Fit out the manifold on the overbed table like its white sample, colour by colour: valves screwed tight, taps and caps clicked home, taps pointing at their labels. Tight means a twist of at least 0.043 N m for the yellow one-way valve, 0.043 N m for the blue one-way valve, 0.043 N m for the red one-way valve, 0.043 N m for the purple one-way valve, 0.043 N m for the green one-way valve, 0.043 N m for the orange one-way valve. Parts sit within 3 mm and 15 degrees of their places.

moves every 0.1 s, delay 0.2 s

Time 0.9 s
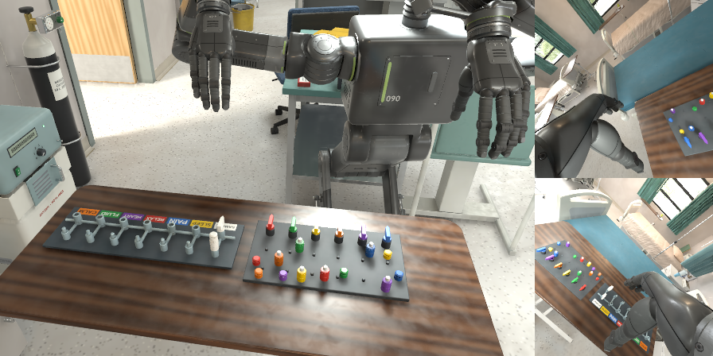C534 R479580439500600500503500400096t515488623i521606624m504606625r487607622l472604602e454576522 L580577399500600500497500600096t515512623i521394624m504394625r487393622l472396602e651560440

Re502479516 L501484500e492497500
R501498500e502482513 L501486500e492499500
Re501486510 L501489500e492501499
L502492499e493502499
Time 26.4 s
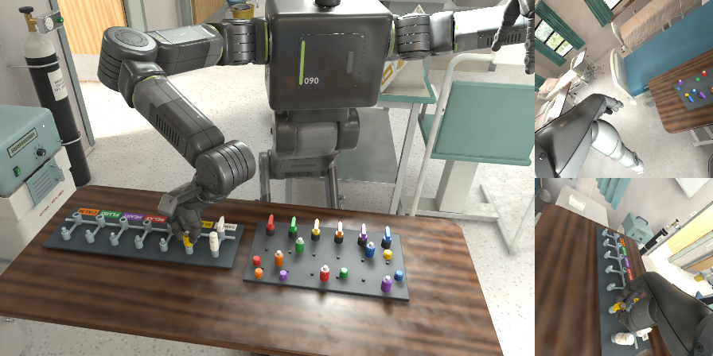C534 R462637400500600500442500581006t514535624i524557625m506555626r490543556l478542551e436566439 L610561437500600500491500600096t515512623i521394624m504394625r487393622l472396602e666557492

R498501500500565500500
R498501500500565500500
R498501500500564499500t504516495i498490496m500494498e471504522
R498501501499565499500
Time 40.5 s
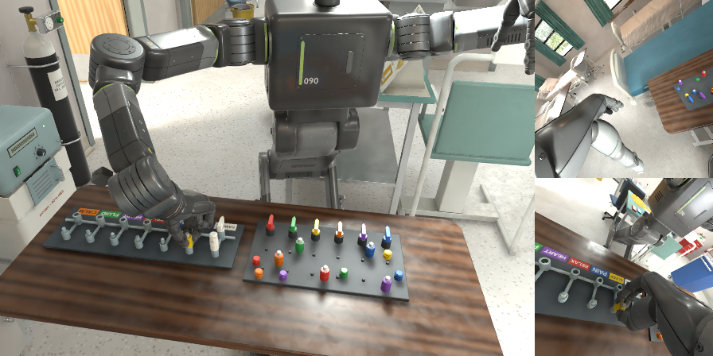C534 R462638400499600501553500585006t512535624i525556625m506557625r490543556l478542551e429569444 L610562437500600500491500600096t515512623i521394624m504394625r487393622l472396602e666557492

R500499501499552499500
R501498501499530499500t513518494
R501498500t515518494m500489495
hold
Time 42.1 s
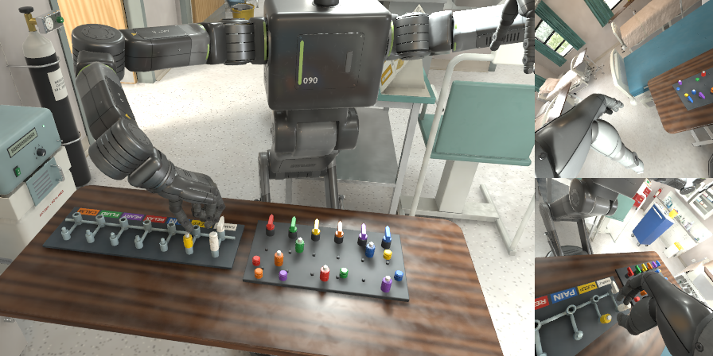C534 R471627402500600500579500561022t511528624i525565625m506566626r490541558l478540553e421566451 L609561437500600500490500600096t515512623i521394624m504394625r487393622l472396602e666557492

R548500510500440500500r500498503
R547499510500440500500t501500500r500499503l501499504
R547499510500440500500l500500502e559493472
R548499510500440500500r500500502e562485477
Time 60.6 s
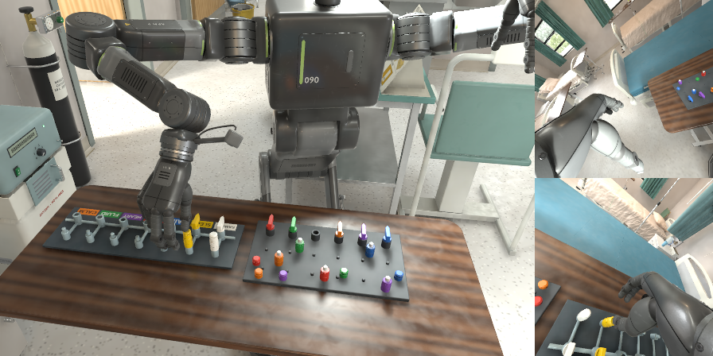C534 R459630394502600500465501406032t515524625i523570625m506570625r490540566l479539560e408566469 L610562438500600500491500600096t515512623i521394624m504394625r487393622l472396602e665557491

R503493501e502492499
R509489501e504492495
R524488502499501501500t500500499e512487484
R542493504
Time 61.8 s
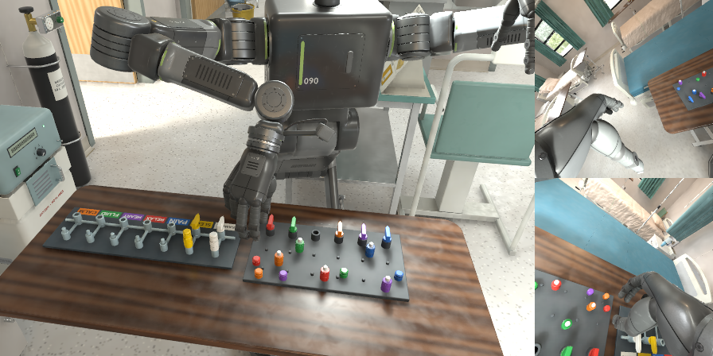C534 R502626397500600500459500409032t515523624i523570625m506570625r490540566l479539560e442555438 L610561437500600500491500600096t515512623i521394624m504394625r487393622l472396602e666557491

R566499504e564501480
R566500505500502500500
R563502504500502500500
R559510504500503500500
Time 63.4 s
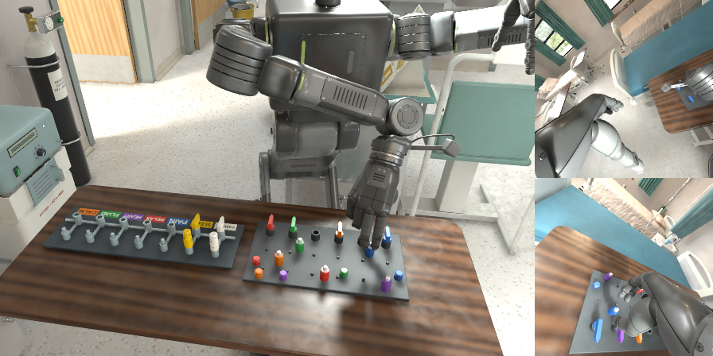C534 R550635399500600500454500411032t515523624i523570625m506570625r490540566l479539560e487562428 L610562437500600500491500600096t515512623i521394624m504394625r487393622l472396602e666557491

hold
R499505502t500503500i500497500m500498500
R499511502t500505500i500495500m500496500
R499516502t500505500i500495500m500496500
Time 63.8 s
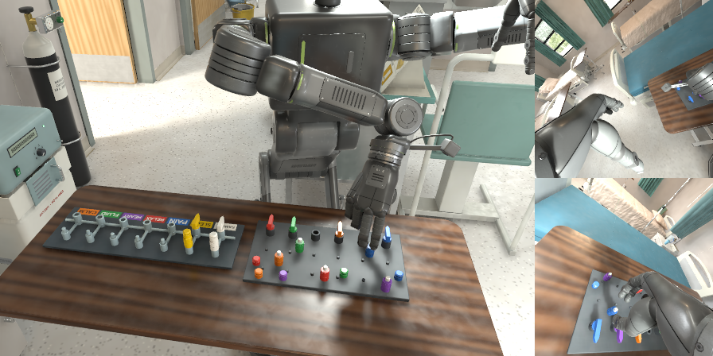C534 R550635399500600500454500411032t515523624i523570625m506570625r490540566l479539560e486561428 L610562437500600500491500600096t515512623i521394624m504394625r487393622l472396602e666557491

R499516501t500505500i500495500m500496500
R499513501t500504500i500495500m500496500
R499508501t500504500i500494500m500496500
R499503501t500504500i500494500m500495500
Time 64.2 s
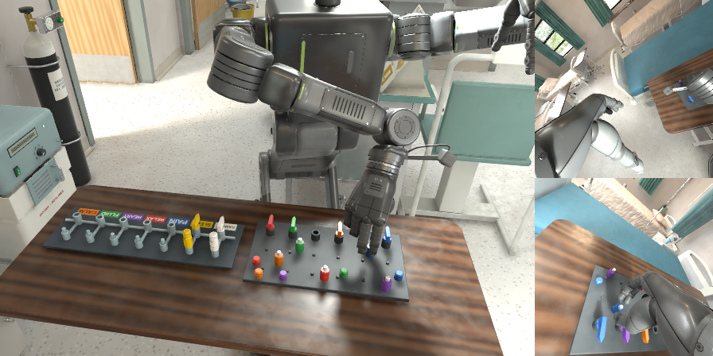C534 R550641399500600500454500411019t515530624i523563626m506564625r490540566l479539560e487565427 L610562437500600500491500600096t515512623i521394624m504394625r487393622l472396602e666557491

Rt500504500i500494500m500495500
Rt500505500i500494500m500495500
Rt500500499i500499499m500495500
Rt500504499i499496499m500499500
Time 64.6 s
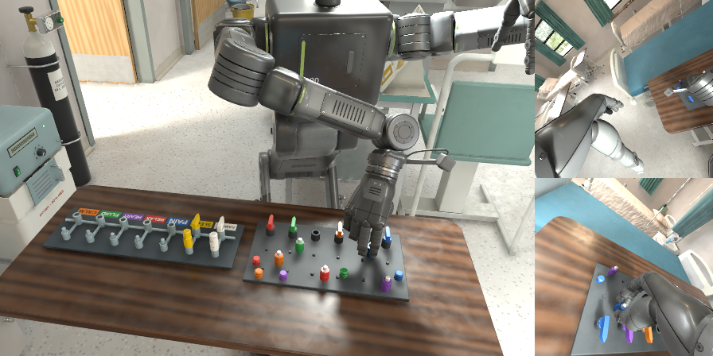C534 R550642399500600500454500411010t515533625i524558626m506559625r490540566l479539560e488566427 L610562437500600500491500600096t515512623i521394624m504394625r487393622l472396602e666557491

R499498501t501511497i499494498m500497498r500500498l500500498
R499489501t501515496i499493498m500496498r500500497
R498477501m500495497r500500497l501500497
R492462500500499500500i498492497m499494497r500500497
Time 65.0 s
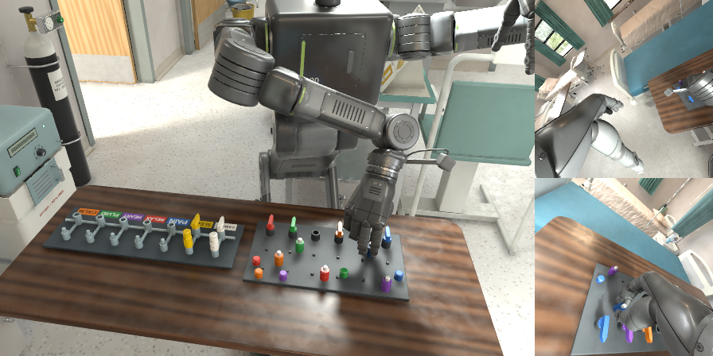C534 R550642399500600500454500411008t515534625i524557626m506558625r490540565l479539558e488566427 L610562437500600500491500600096t515512623i521394624m504394625r487393622l472396602e666557491

R483455501500497500500r500500497l501501498
R465462501500495500500t502513496r500500497l500500498
R449477503500492500500
R436490502500490500500t502514495i498492497r500501497l500500498
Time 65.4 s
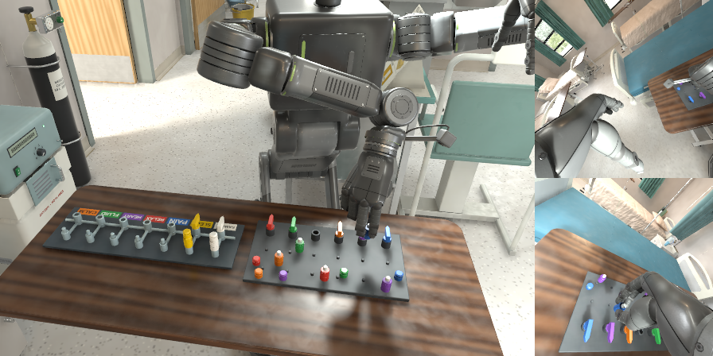C534 R544627400500600499457500410008t515535625i524556626m506558625r490540561l479540555e479556429 L610562437500600500491500600096t515512623i521394624m504394625r487393622l472396602e666557491

R434496502500490500500l500501498
R434498502500490500500t502516495i498491497r500501497l500501498
R435499503500490500500t503517494i498490496m500493497l500501498
R434499503500489500500t503518494i498489496r500501498
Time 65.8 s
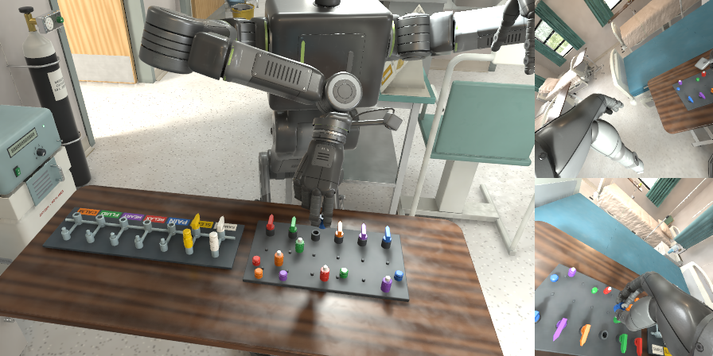C534 R520624400500600499469499405007t515535624i524556626m506558625r490541558l479541553e452554434 L610562437500600500491500600096t515512623i521394624m504394625r487393622l472396602e666557491

R434499503501490500500m500492497l500501499e431507543
R434499502501490501500r499502499e436510548
R434499502500490501500e442514553
R435500502500490500500e446519558
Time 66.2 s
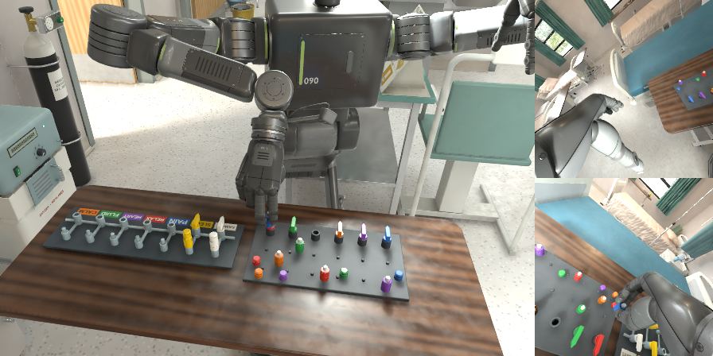C534 R494624401500600500482500402007t515535624i525556626m506557625r490542556l478542551e425557450 L610561437500600500491500600096t515512623i521394624m504394625r487393622l472396602e666557492

R434500503500490500500
R435499502500490500500
R435501502500490501500
R441508502500490500500
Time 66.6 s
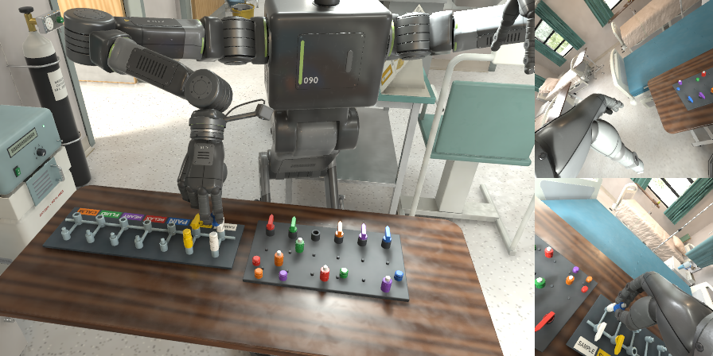C534 R472624402500600500494500400007t515535624i525556626m506557625r490543556l478542551e410563467 L610562437500600500491500600096t515512623i521394624m504394625r487393622l472396602e666557492

R449515502500491500500
R467520501
R484520500500497501500
R497513500
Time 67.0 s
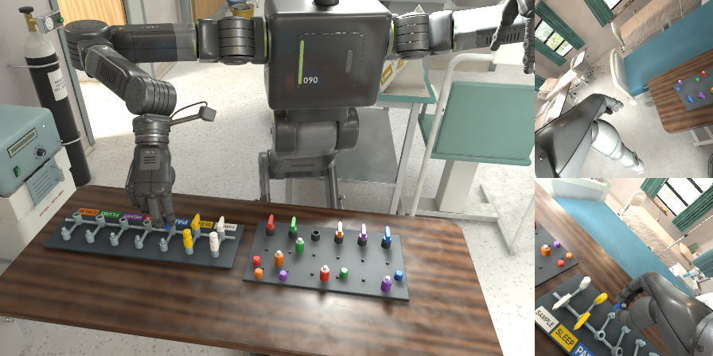C534 R449629403501600500507500400007t515535624i525556626m506557625r490543556l478542551e400575490 L609561438500600500491500600096t515512623i521394624m504394625r487393622l472396602e666557492

Rt503513496i497492497m500495497
hold
hold
Rt502513496m500495498
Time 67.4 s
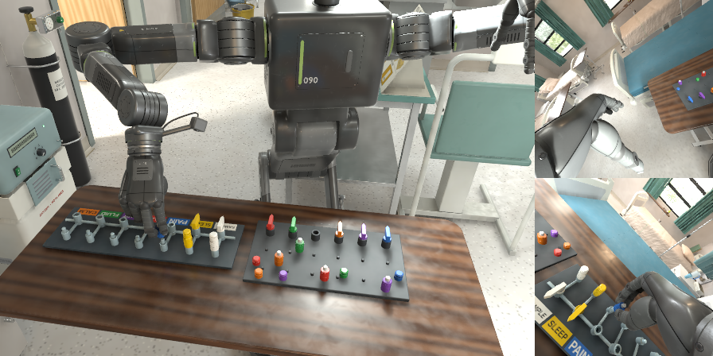C534 R448633403500600500508500400007t516535624i524556626m506557625r490543556l478542551e400575490 L610561437500600500491500600096t515512623i521394624m504394625r487393622l472396602e666557492

hold
R501499499
R502499498
hold
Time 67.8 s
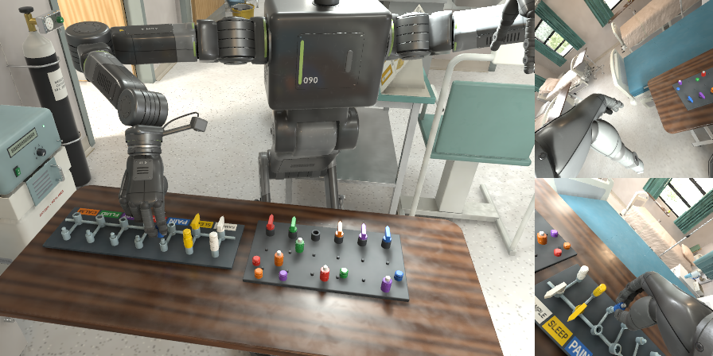C534 R448633403500600500508500400008t516535624i523557626m506558625r490543556l478542551e400575490 L609561437500600500491500600096t515512623i521394624m504394625r487393622l472396602e666557492

hold
hold
R500502500
R500505500
R500507500
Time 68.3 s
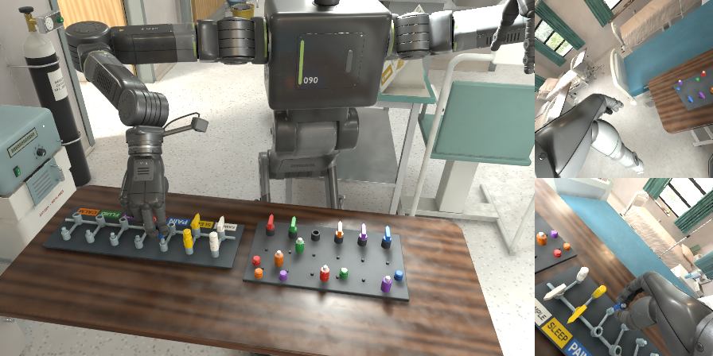C534 R449633402500600500508500400008t516535624i523557626m506558625r490543556l478542551e400575490 L610561437500600500491500600096t515512623i521394624m504394625r487393622l472396602e666557492

R501507500
R501506500
R501505500500503500500
R500503500500518500500
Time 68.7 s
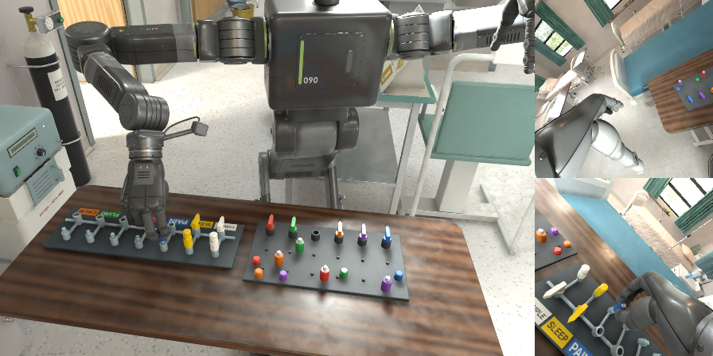C534 R449635402500600500508500400008t516535624i523557626m506557625r490543556l478542551e400575489 L609561437500600500491500600096t515512623i521394624m504394625r487393622l472396602e666557492

R500501499500535500500t502515495e505500480 Le500500499
R500501499500549500500t502517494i498490496m499494497
R500501499500557500500t502519493i498489496m499493497
R500501499500563501500e524490443
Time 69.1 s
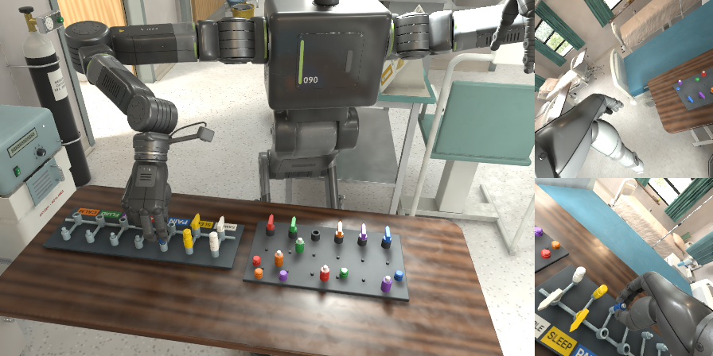C534 R449636402500600500479500402008t515534625i523556626m506557625r490543556l478542551e402575483 L610561438500600500490500600096t515512623i521394624m504394625r487393622l472396602e666557491

R500501499500564501500t503518494e531487441 Le499499500
R499501499500565501500
R499501500501565501500
R500502500501565500500e537489456
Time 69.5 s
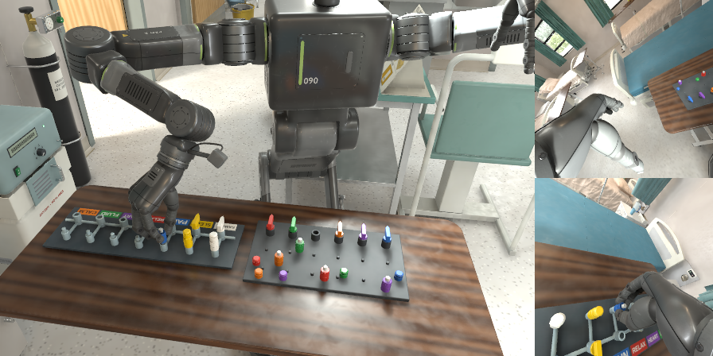C534 R449636402501600499415500447007t515535624i524556626m506557625r490543556l478542551e412571462 L610561437500600500491500600096t515512623i521394624m504394625r487393622l472396602e666557491

R500501500501564500500e534483464
R500501501501564501500e532479471
R500501501501564500500e525491478
R500501500501565500500
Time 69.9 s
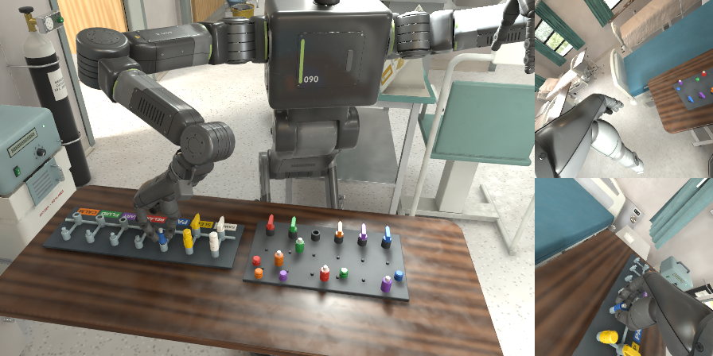C534 R449637402500600499402500520007t515535624i524556626m506557625r490543556l478542551e421568451 L610561437500600500491500600096t515512623i521394624m504394625r487393622l472396602e666557492

R500501500500564500500
R500501501500565500500
R500501501500565499500
R500501500500564499500e488507510
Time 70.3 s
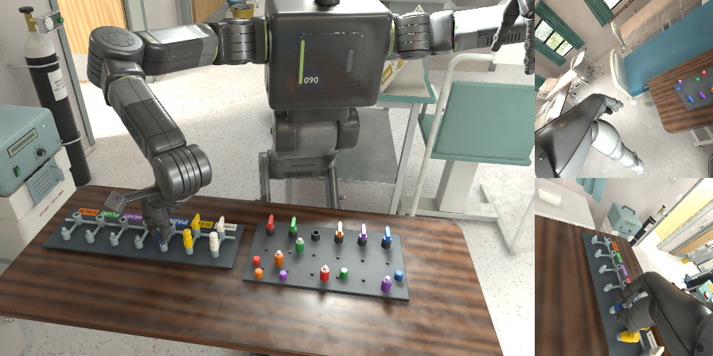C534 R449637402499600500459500591007t515535624i524556626m506557625r490543556l478542551e428568444 L610562437500600500491500600096t515512623i521394624m504394625r487393622l472396602e666557492

R500501500500564499500
R500501500500564500500
R500501500499565500500
R500501500499564500500
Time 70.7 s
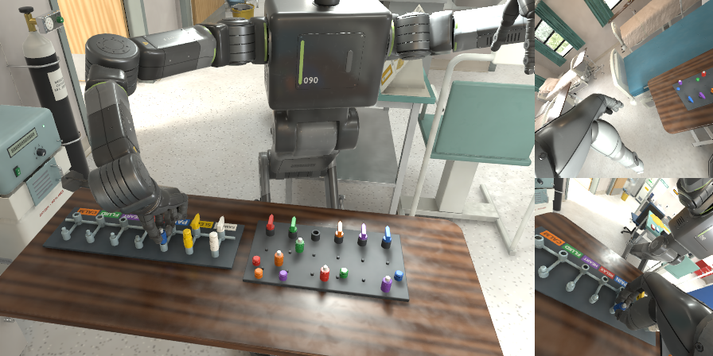C534 R449637402499600501542500591007t515535624i524556626m506557625r490543556l478542551e422571450 L610562437500600500491500600096t515512623i521394624m504394625r487393622l472396602e666557492

R500501500499564499500
R501500500499554499500
R501500500499532499500
hold
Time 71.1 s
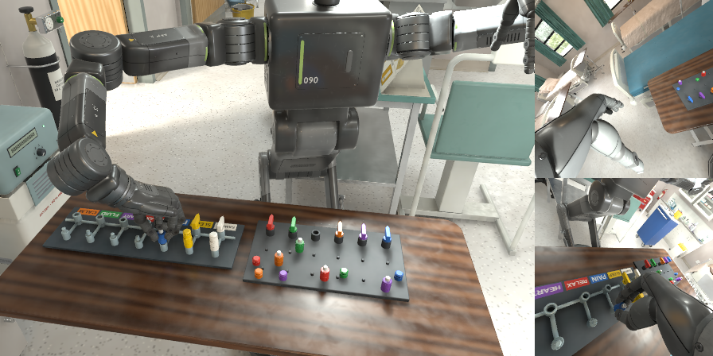C534 R449637402500600501596500529007t515535624i524556626m506557625r490543556l478542551e410573465 L610561437500600500491500600096t515512623i521394624m504394625r487393622l472396602e666557492

hold
hold
R501500500500500500500t502515495i498491497m500495498
R501500500500501500500t501506498i499497499m500498499
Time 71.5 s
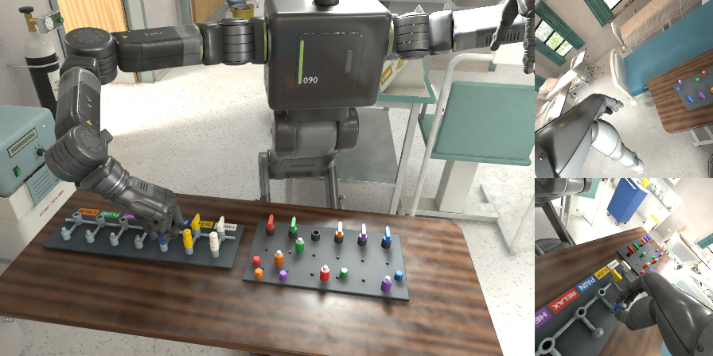C534 R449637402500600501599500511007t515535624i524556626m506557625r490543556l478542551e408573468 L609561437500600500490500600096t515512623i521394624m504394625r487393622l472396602e666557492

R501500500499500500500t500499500i500501500m500501500
R500499500499495500500t500499500i500501500
R499496499499475500500t500499500i500502500m500502500
R499492499500453500500t500498500i500502500m500503500
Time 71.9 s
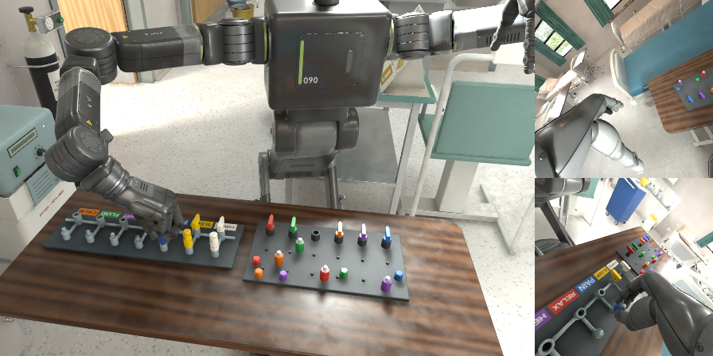C534 R449637402500600501599500511010t515533625i524557626m506558625r490543556l478542551e408573468 L609561437500600500491500600096t515512623i521394624m504394625r487393622l472396602e666557492

R501491499500440500500t500495500i500505500m500505500r500500501l500500501
R501492499500436500500i500509499m500508500r500499504l501498503e535493458
R501495500500436500500i499508499m501505500l500499503e534491463
R501497500500435501500i499503499r500498506l501498505
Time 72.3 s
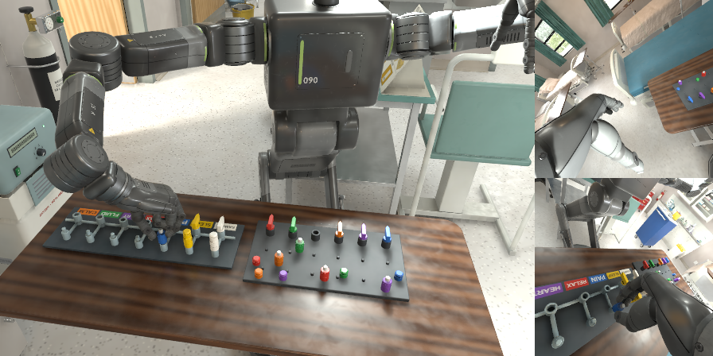C534 R448635402500600500582500557015t515531625i524561626m506561625r490543556l478542551e415573457 L609561437500600500490500600096t515512623i521394624m504394625r487393622l472396602e666557492

R501498500500436501500r500500504l500500503
R502498500500435501500i500498500r500501503l500500503e518486487
R501498501500436500500r500500502l500500502
R501498502500436500500r500500502e503483500
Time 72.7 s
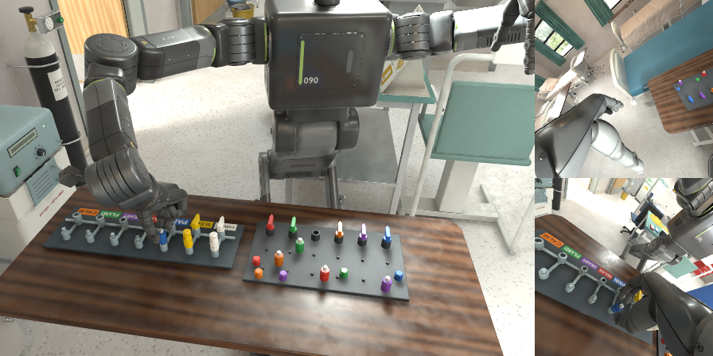C534 R449634402500600500501500600024t515528625i523567625m506566625r490541563l478540557e428569445 L610562437500600500491500600096t515512623i521394624m504394625r487393622l472396602e666557492

R500499502500436500500
R500498501500436500500r500499501l501500501
R500499502500436500500r500499501e485489516
R500499502500437500500
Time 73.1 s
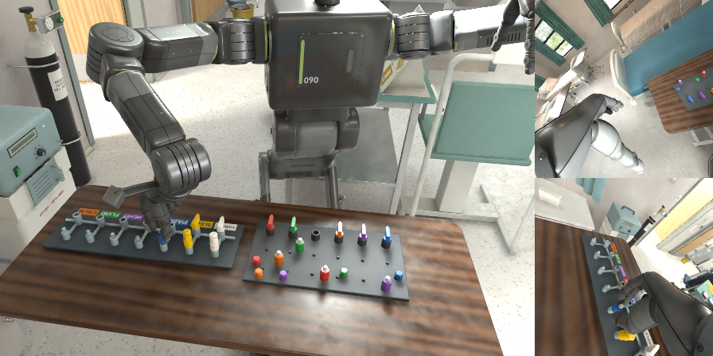C534 R449634402500600500425500566023t515528625i523566625m507566625r490541565l478540558e427563447 L610561437500600500491500600096t515512623i521394624m504394625r487393622l472396602e666557492

R500499502500437500500l500499501
R500499501500437500500
R500499501500436500500
R500500502500436500500e459526553
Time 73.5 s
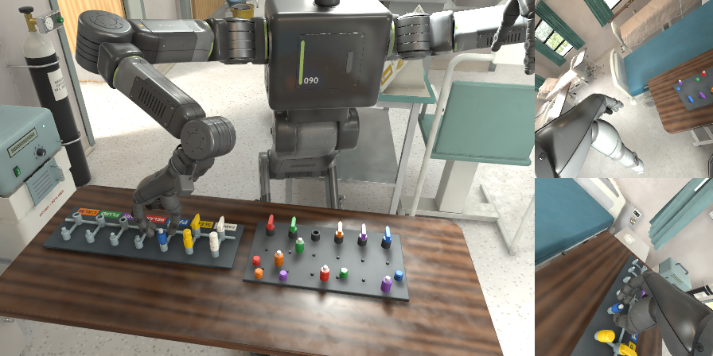C534 R449634402500600500401500488023t515528625i523566625m507566625r490540566l478539560e417561457 L610562437500600500491500600096t515512623i521394624m504394625r487393622l472396602e666557492

R499500502499437500500
R497502501499437500500
R498504500499442500500
R499506499500447500500
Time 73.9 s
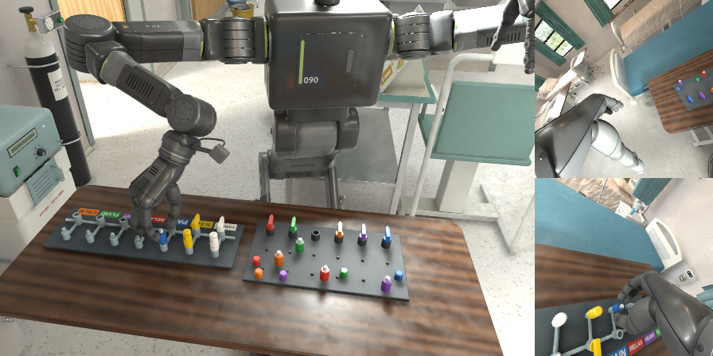C534 R449634403500600501435500424023t515528625i523566625m507566625r490540566l478539560e406568472 L610561437500600500491500600096t515512623i521394624m504394625r487393622l472396602e666557492

R499506498500459499500
R499503497499476499500
R499501498
hold
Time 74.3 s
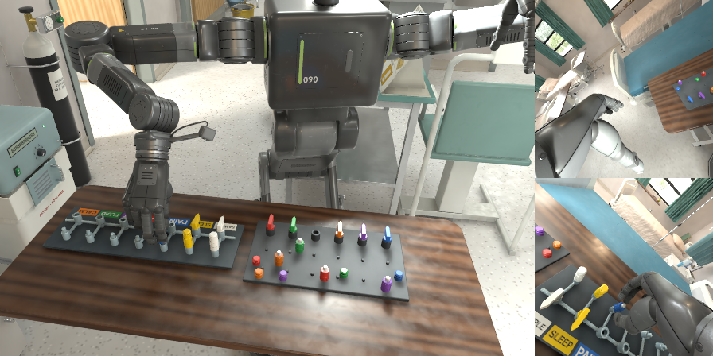C534 R449636403499600500501500400023t515528625i523566625m507566625r490540566l478539560e400575488 L609561438500600500491500600096t515512623i521394624m504394625r487393622l472396602e666557492

hold
hold
hold
R500500501
hold
